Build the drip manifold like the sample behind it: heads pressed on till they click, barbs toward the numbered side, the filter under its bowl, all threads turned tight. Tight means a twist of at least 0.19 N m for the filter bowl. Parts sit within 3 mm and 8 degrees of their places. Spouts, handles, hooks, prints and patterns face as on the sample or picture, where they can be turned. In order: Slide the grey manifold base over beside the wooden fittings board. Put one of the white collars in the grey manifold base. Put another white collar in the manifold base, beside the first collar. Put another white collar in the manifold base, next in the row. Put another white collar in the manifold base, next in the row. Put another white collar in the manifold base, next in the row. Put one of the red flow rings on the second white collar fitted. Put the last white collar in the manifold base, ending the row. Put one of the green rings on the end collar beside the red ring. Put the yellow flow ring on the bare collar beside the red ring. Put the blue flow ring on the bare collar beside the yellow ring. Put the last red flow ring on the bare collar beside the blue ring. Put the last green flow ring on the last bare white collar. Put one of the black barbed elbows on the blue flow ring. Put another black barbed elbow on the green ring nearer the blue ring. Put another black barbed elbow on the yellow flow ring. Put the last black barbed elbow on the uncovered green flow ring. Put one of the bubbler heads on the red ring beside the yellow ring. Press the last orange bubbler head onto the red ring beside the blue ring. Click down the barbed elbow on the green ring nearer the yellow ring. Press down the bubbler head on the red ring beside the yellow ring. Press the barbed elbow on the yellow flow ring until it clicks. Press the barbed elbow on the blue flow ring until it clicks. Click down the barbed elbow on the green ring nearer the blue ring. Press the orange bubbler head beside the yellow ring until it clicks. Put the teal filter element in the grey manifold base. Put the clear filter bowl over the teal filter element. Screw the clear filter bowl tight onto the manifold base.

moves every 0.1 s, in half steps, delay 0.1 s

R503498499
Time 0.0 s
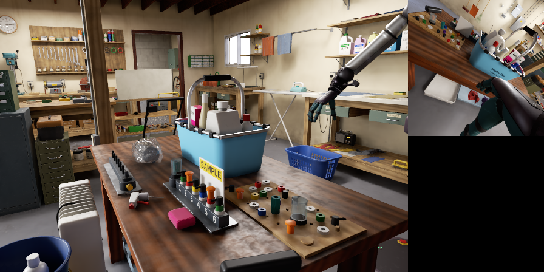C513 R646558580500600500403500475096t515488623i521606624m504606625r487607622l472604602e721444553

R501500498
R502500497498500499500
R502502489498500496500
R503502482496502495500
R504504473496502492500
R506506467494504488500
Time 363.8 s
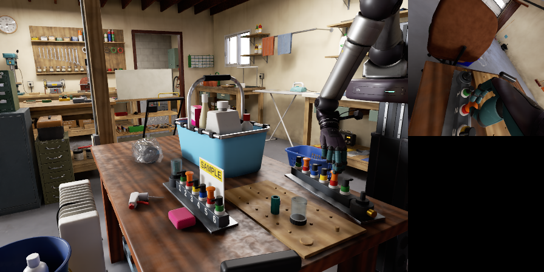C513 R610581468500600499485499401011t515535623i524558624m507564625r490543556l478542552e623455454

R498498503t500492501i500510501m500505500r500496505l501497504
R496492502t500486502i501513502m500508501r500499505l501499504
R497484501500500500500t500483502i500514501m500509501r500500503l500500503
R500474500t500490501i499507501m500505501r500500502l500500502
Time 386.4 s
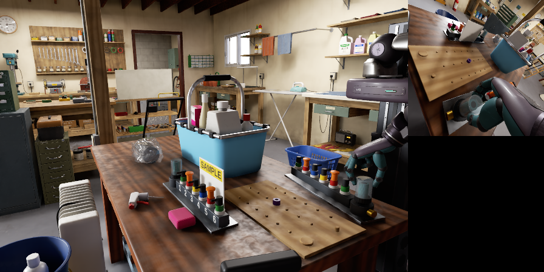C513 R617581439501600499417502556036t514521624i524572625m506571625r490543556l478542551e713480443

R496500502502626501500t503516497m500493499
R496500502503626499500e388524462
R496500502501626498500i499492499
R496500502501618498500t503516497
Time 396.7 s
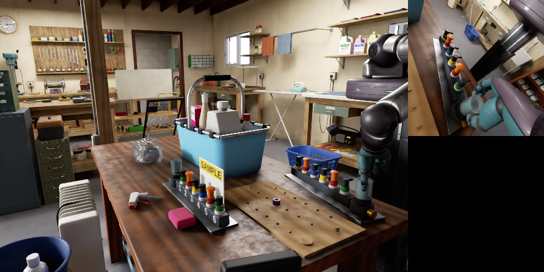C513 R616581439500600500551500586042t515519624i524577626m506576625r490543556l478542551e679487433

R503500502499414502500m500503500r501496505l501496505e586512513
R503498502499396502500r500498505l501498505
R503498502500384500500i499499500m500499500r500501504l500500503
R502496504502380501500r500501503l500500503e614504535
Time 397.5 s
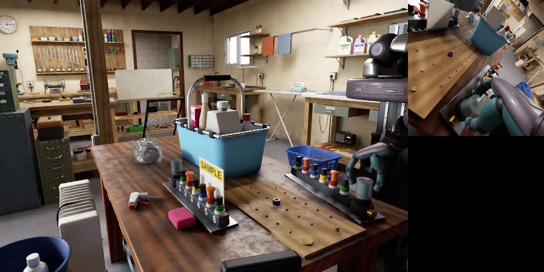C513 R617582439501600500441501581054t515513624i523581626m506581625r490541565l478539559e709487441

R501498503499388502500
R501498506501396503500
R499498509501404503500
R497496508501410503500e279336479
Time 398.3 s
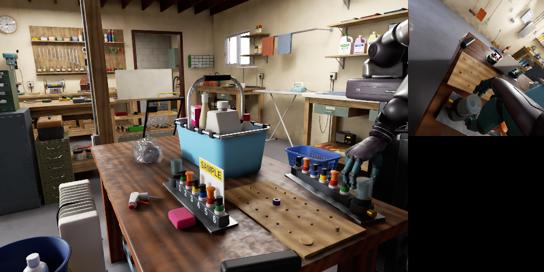C513 R616582440499600502405500469054t515513624i523581626m506581625r490540566l478539559e673449440

R506498499495378497500e360498530
R503498502497376498500
R503500507499376497500
R500500507499378497500e422514524
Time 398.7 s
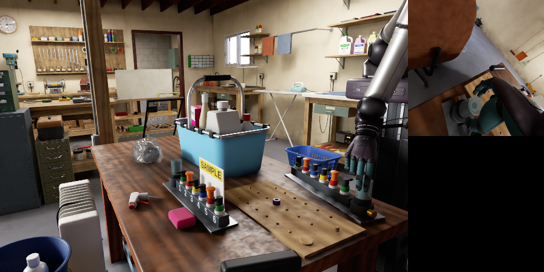C513 R617581439499600500449500414054t515513624i523581626m506581625r490540566l478539559e648447444

R497502508501378498500
R496502509500378500500
R496502509500376500500e479532495
R494500508502378501500e496538485
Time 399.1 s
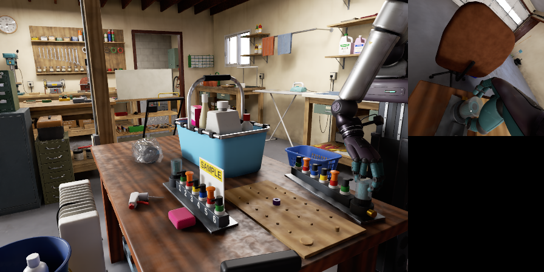C513 R617581438500600499518499402054t515513624i523581626m506581625r490540566l478539559e637449448

R494502508503386499500e508540478
R495500507503398499500
R497500505502420501500
R499500504502442501500
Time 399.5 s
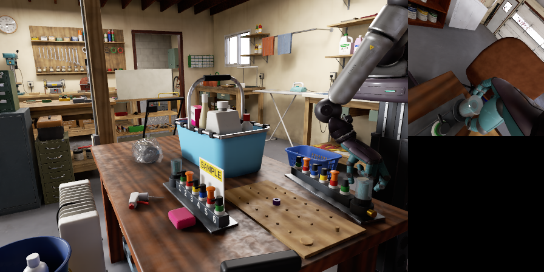C513 R617581439500600499576499435054t515513624i523581626m506581625r490540566l478539559e637455445

R501500503500466500500
hold
hold
hold
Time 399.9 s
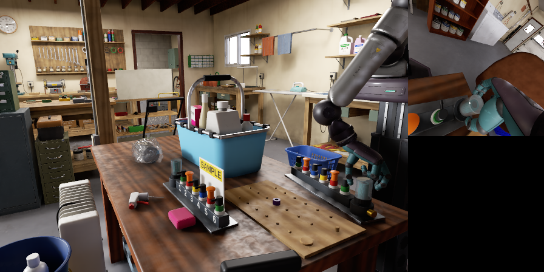C513 R617582439500600500591500458054t515513624i523581626m506581625r490540566l478539559e638457444

R501498503500502500500t500504500i500497500m500496500
R501498503500504500500t500505500i500495500m500495500
Rt500505500i500495500m500495500
Rt500504500i500495500m500495500
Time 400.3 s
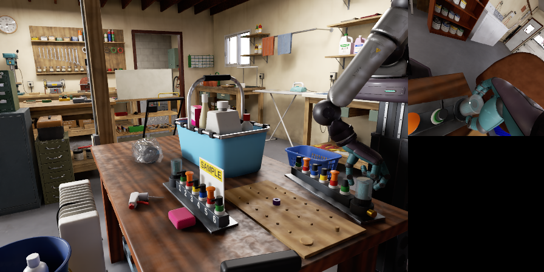C513 R616582439500600500590500457046t515516624i523577626m506577625r490540566l478539559e638458444

Rt500504500i500494500m500495500
Ri500499500m500495500
Rt500504500m500500499
R498498503500504500500t500500501
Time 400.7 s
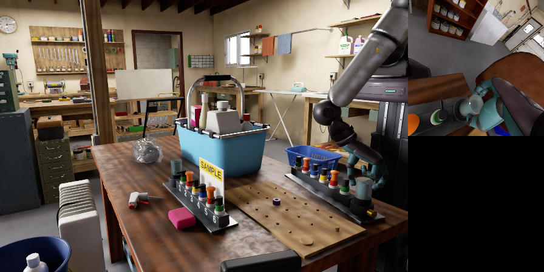C513 R617581439500600500590500457039t515520624i523574626m506573626r490540566l478539559e638457444

R499500504500518500500t501504499i500495499m500496499
R501500503500538500500t501510498i500492499m500492499r500500497l501501498
R501498503500564500500t501515497i499490498m500490498
R501498503500586500500r500500497l501501497
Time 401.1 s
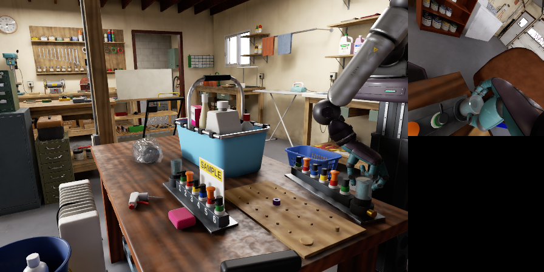C513 R617582439501600500586500449037t515521624i524573625m506573625r490540565l479539559e638457444

R501498503500604500500t502515497i499491499r500500497e493464517
R501498503500616500500m499491498r500500497l500500498
R501498503500622500500r500500497l500500498
R499498504500622500500i499492498r500500497l500500498e520474502
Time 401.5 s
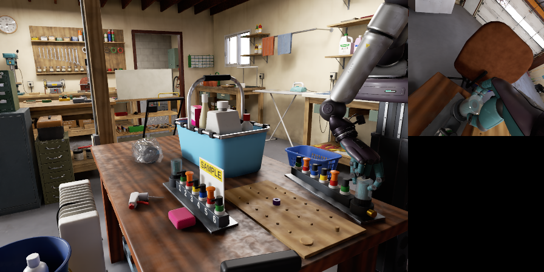C513 R617582439501600500537500407036t515521624i524572626m506571625r490540561l479540555e636451447

R499500504502622501500
R499500504502622501500m500493498r500501498l500501498
R499498504501624503500e580490472
R499498504501624503500
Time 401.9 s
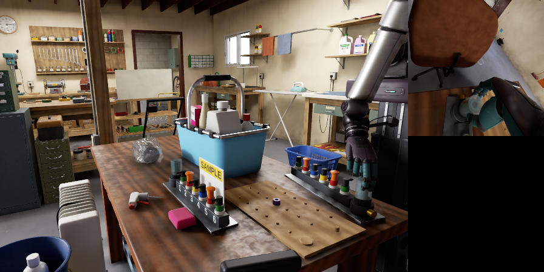C513 R617582439501600500466500406036t515521624i524572625m506571625r490540558l479541553e640447447

R499498504501624503500r499501499l500501498e623498466
R499498504501622503500
R499498504499614502500
R499500504499606502500r500501499e684540476
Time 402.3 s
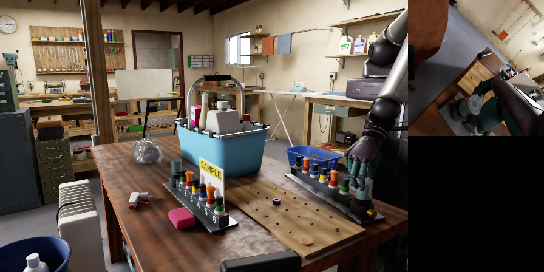C513 R617582439500600501412500452036t516521624i524571625m506570625r490541557l478542551e659446442

R500500507500596500500
R502500501500586500500e753634502
R502500497497580501500e731664521
R502498494499580502500t498516497r500501500
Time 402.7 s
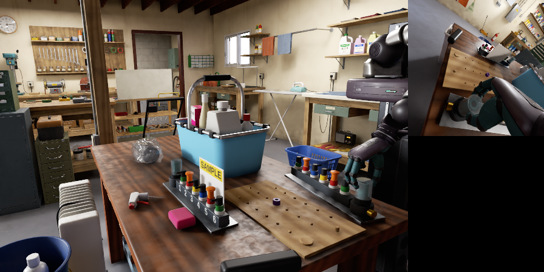C513 R617582440501600501400501500035t517520624i524571625m506569625r490542556l478542551e691456439

R501498496501592503500t499517496m500495498
R499498497501606503500
R498498499503618502500t503516497m500493498
R497498501502622501500
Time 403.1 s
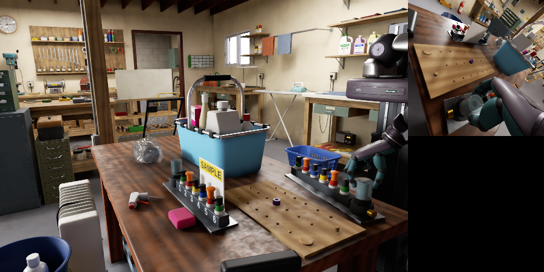C513 R617582439501600499419501558035t512522624i524572625m506572625r490543556l478542551e714482443

R496498502502624501500
R494498501502622501500e394520461
R494498501503624499500t504515497i498491498m500491497
R494498501501620498500
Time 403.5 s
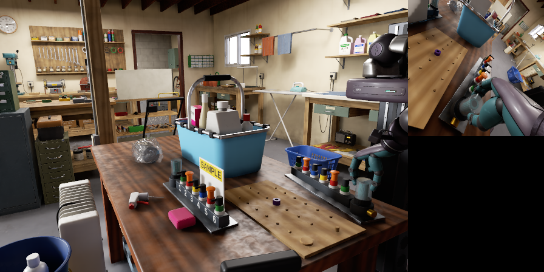C513 R617582439500600499469501595035t513522624i524572625m506572625r490543556l478542551e703489438

R495498504501610498500e388496476
R495498504500596500500
R495498504500574500500
R495498504500552500500
